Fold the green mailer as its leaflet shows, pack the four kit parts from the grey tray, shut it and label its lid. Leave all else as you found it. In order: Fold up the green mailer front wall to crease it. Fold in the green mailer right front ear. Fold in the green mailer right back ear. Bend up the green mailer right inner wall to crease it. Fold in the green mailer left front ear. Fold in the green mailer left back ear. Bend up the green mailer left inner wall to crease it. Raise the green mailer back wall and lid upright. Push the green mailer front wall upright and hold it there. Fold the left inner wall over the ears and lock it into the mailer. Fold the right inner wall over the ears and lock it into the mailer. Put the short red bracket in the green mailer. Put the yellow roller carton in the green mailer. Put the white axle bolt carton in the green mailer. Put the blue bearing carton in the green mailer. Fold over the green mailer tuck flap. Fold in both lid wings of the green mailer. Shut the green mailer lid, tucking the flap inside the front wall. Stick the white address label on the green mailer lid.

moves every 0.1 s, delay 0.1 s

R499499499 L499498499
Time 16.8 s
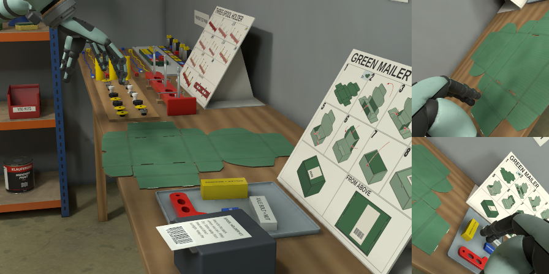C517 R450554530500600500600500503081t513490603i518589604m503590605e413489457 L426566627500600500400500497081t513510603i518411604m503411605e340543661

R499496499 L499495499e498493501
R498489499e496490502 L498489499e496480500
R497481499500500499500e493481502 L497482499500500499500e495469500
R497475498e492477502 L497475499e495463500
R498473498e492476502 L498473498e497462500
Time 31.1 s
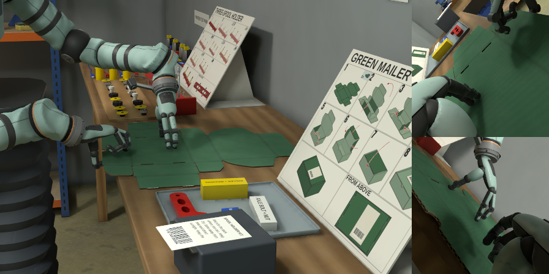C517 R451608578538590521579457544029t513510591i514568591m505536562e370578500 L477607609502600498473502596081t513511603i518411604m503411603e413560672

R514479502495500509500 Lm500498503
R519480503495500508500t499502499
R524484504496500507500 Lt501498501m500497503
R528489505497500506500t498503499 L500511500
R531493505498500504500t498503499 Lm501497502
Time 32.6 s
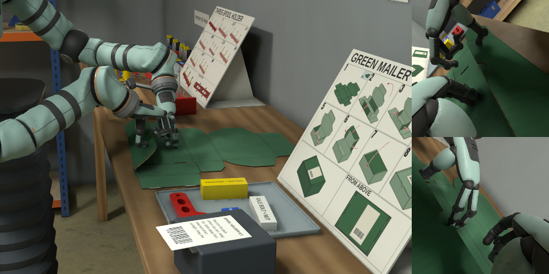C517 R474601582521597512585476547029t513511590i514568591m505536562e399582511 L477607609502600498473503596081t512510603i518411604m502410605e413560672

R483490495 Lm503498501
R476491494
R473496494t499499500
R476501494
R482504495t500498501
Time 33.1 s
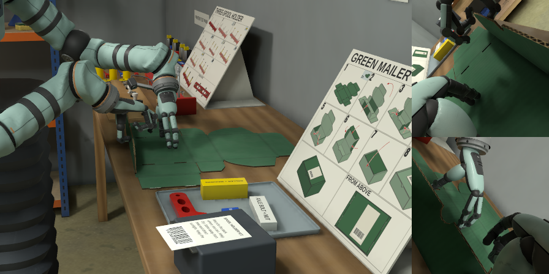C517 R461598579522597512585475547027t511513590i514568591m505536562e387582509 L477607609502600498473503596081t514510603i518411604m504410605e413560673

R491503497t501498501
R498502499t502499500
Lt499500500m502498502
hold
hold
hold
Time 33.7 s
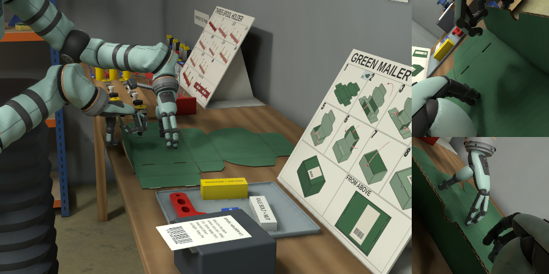C517 R459599579522597512585475547028t513511590i514568591m505536562e384582508 L477607609502600498473503596081t513510603i518411604m504410605e413560673

R503500498
R504500498 Lt499500499
hold
hold
Lt500499500
Lt500498501
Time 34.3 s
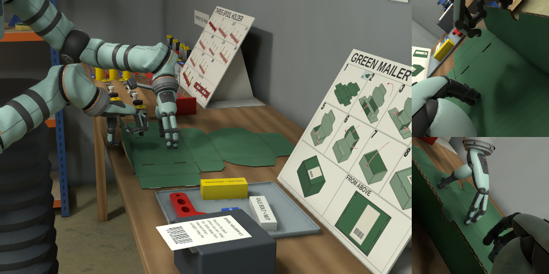C517 R459599579522597512585475547028t513511590i514568591m505536562e385582508 L477607609502600497473503596081t513511602i518411604m504410605e412560673

Lt500497501
Lt500496502
Lt500495502
Lt500495501m501498501
R501501497500499500500
R499504487500493501500
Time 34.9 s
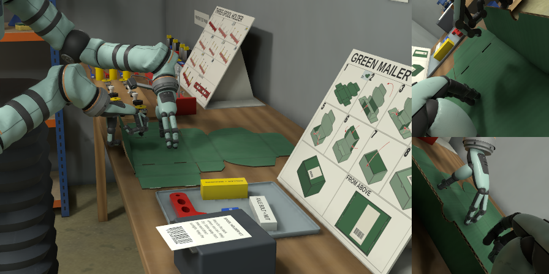C517 R459599579522597512585475547028t513511590i514568591m505536562e385582508 L477607609502600498473503596081t513509603i518411604m504410605e413560673

R498507475500485501500
R502512467501481500500
R509517465501481500500
R515513472501482500500 Lt500496500
R519505481501483500500 Lt500497500
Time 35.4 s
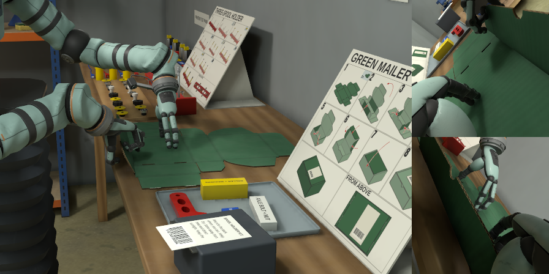C517 R460605565517597518567475570028t513511590i514568591m505536562e393573483 L477607609502600498473502596081t513509603i518411604m503410605e413560673

R523498491500484501500 Lm502499501
R524493500499485501500
R521492508499484501500
R515493514499482502500
R511493517498481501500 Lt500496501m501499502
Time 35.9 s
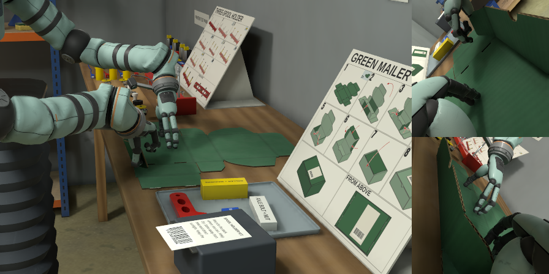C517 R470604564510597522542476587029t514511590i514568591m505536562e418556472 L477607609502600498473502596081t513509603i518411604m504410605e413560673

R508494519498481501500t499500500
R503496521499481501500
R499497523498481501500
R494498525497482502500t499500500
R489500525495483504500
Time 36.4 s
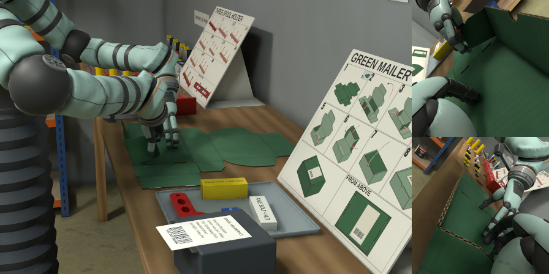C517 R472602575502598520509480598029t513511591i514568591m505536562e438546480 L477607609502600498473502596081t513509603i518411604m504411605e413560673

R485502522494484507500
R482504519494485509500
R478506514495486509500
R477507509496487508500 Lt499496501m501498503
R487504504498492505500
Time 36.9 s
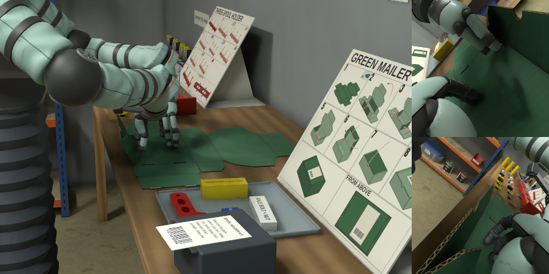C517 R461604586484598508482489598029t512511591i514568591m505536562e448546494 L477607609502600498473502596081t513509603i518411604m504410605e413560673

R501499500499499501500
R515494495502508496500t501500500
R527490489505515491500
R533487482507518490500 Lm500499501
R534485477508519491500t501501500
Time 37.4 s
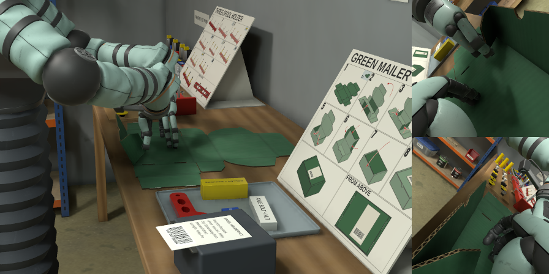C517 R468602584491599512492487599029t513511591i514568591m505536562e448546492 L477606609502600497473503596081t513508603i518411604m504410606e413560673

R535491470505518494500
R537499465501517498500 Lm500498501
R540504465499517500500
R542506470499518500500t499499500 Lm501498500
R543509478499518500500
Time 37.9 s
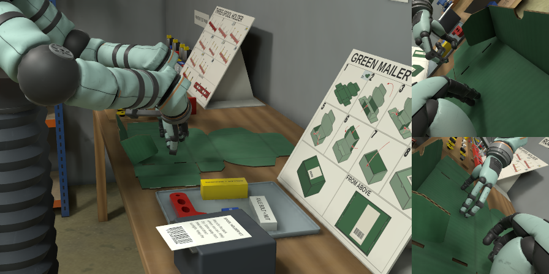C517 R488600567503598518524482595028t513512591i514568591m505536562e442543480 L477607609502600498473503596081t513508603i518411604m503410606e412560673

R542512486498517500500
R536516493497515500500
R529517499497511501500
R517511501498506500500
R506504501
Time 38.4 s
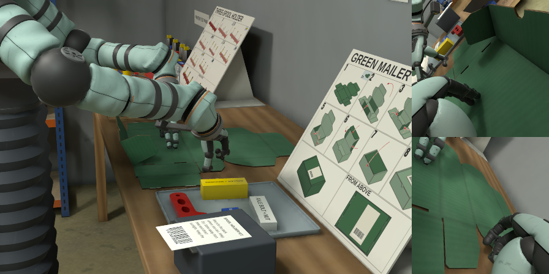C517 R507608561506599513549486586029t513511591i514568591m505536562e445545486 L477607609502600498473502596081t513509603i518411604m504410604e413560673

Lm500498502
R500500500500500500500
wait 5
Lm501497502
hold
R501499499
hold
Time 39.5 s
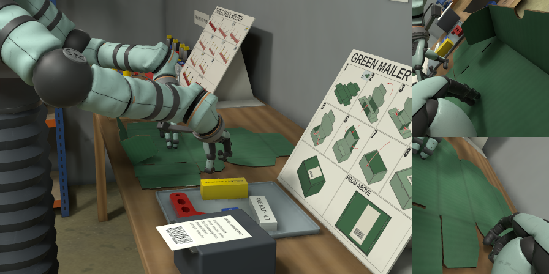C517 R507608562507599512549486586029t513511591i514568591m505536562e445545488 L477607609502600498473502596081t513508603i518411604m504410605e413560673

hold
hold
Lm500497502
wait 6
Lm500497501
hold
hold
Lm501497500
hold
hold
hold
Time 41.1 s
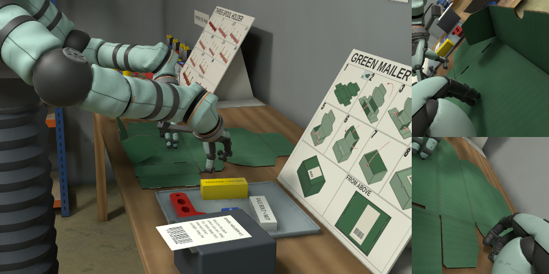C517 R507608562507599512549486586029t513511591i514568591m505536562e445545488 L477607609502600498473502596081t513508603i518411604m503410605e413560673

hold
Lm500497501
hold
hold
hold
Lm500497502
hold
hold
hold
hold
Lt500497500
hold
hold
Lm501497501
Lt500497501
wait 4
Lm500497501
hold
R501501500
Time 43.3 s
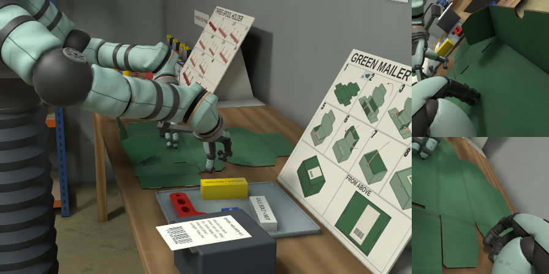C517 R508608562507599512549486586029t513511591i514568591m505536562e445545488 L477607609502600498473502596081t513508603i518411604m504410605e413560673

R501504501
R501507503
R500505505
R499502507
R499502508t501500500
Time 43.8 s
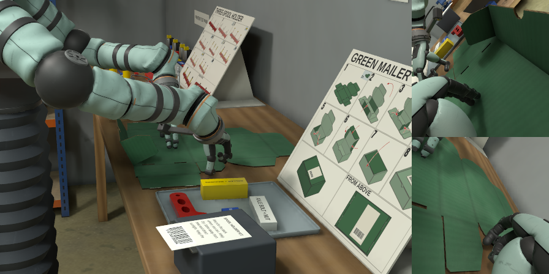C517 R507610563507599512549486586029t512511590i514568591m505536562e445546489 L477607609502600498473502596081t513508603i518411604m503410605e413560673

R499502506501500499500t502500500
R499500504507500497500
R499499503512500494500
R499499503514500492500t504502500
R499498503514500492500t505502500
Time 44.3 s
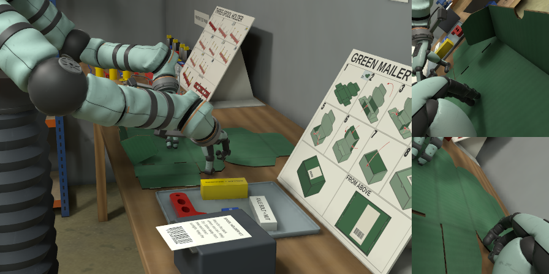C517 R507609565513596523548474584031t510509591i514568591m505536562e443549488 L477607609502600498473502596081t513509603i518411604m503411605e413560673

R499497503512500494500t506503499
R500495504509500496500
R500491505506501497500t507504499 Lm501495502
R499488506505501498500
R499485510505500498500t507505498 Lm501494501
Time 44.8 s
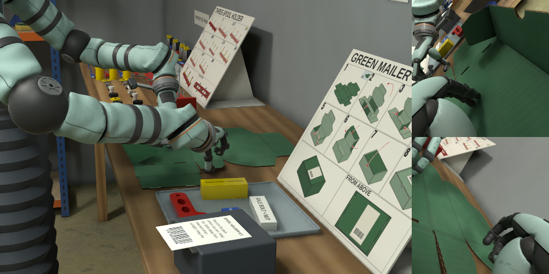C517 R507605565522590538544456578031t510509591i514568591m505536562e436555486 L477607609502600498473503596081t513508603i518411604m503412605e413560673

R498484514505500498500t507505498
R497484519504501499500t508504498 Lt501498500m501493500
R497486521503501499500t508503499e508492501
R498495516e505497503 Lm502493500
R500505506t506498500e498505503 Lm502493500
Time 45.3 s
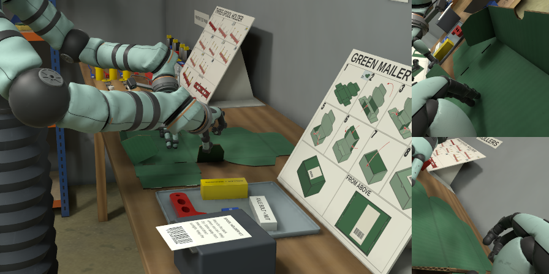C517 R506595571525587543543451576024t514516589i514568591m505536562e437552484 L477607609502600498473502596081t513507603i518411604m503411605e412560673

R502515495500500501500t505496501
R503522487499499501500t504494502
R503524487497496502500t503493502
R502522491495493503500t504493502
R500517496494491503500
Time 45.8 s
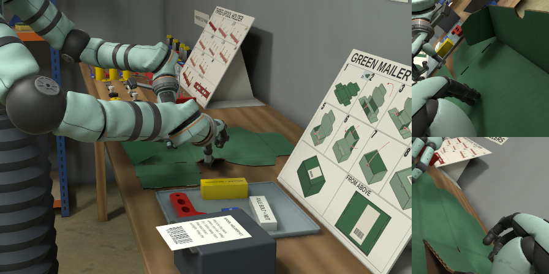C517 R507603565520589540541455579028t515512590i514568591m505536562e435555485 L477607609502600498473502596081t514507603i518411604m504411605e413560673

R499513499495490502500t500498500 Lm501493501
R499507499497494501500t496501500
hold
Rt496502500 Lt499500500m501494500
Rt497501500
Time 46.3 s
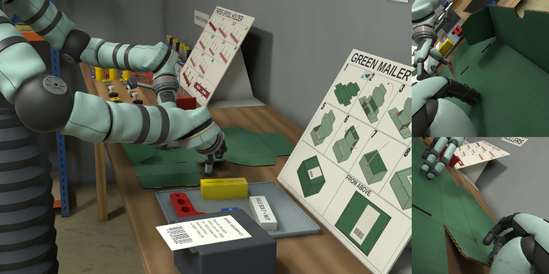C517 R506607564514592537533461586029t515510591i514568591m505536562e437556489 L477606609502600498473502596081t514505603i518411604m504410606e413560673

Lm500494500
Rt498501499
R501500500 Lm500494500
R501501500
hold
Rt500499500 Lm500494499
Rt501499500
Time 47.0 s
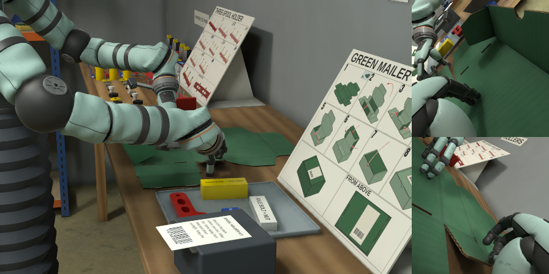C517 R506608564514592536533461586028t511512590i514568591m505536562e437556489 L477607609502600498473502596081t514506603i518411604m504410606e413560673

hold
hold
Rt501499500
Lm500494501
hold
Rt501499500 Lt499499500
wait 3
Lm500495501
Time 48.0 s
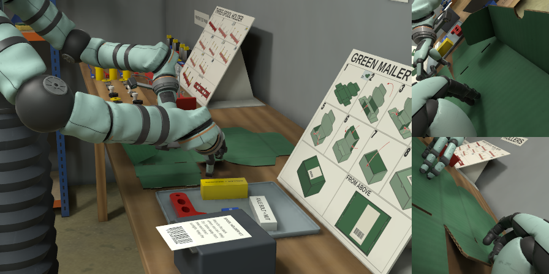C517 R506608564514592536533461586029t513511590i514568591m505536562e437556490 L477607609501600498473502596081t514506603i518411604m503410605e413560673

Rt501499500
hold
hold
hold
Rt501500500
hold
Lt498499501
hold
hold
hold
Rt501499500
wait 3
R500501507498497501500
R500499514497493501500
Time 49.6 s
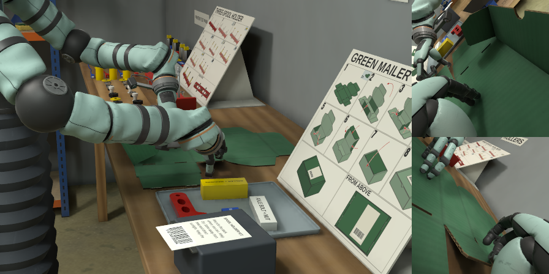C517 R506608564514592536533461586029t513511591i514568591m505536562e437556489 L477607609501600499473502596081t513506604i518411604m503410605e413560673

R499492515496491501500
R498485512495491502500 Lt499499500
R496482515495489502500t499501500 Lm501494501
R495482520494487501500
R494486523494487501500
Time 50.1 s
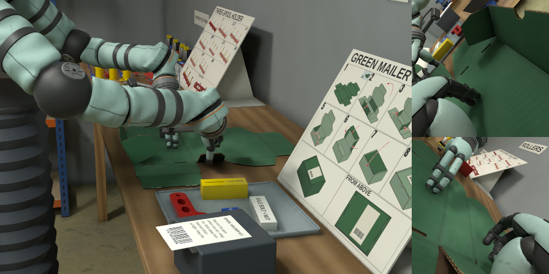C517 R504602572506595530518469593029t514510591i514568591m505536562e445551494 L477607609501600499473502596081t513506604i518411604m503410605e413560673

R493490524495487501500 Lm501494500
R493495525496486500500
R493501526496487500500
R494508524496491500500
R495513522496494500500 Lm500494500
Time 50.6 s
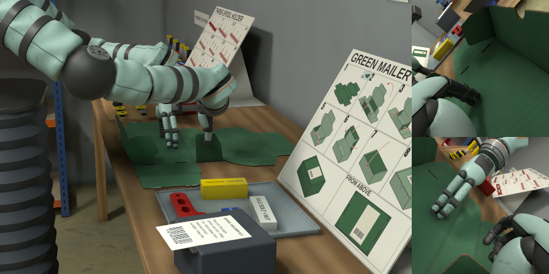C517 R500599587499598521492479598029t513511591i514568591m505536562e453546509 L477607609501600498473502596081t514506604i518411604m504410605e413560673

R496517517497497500500
R498518512
R499511506
R501499499e502497498
R503487490500502500500t500500499
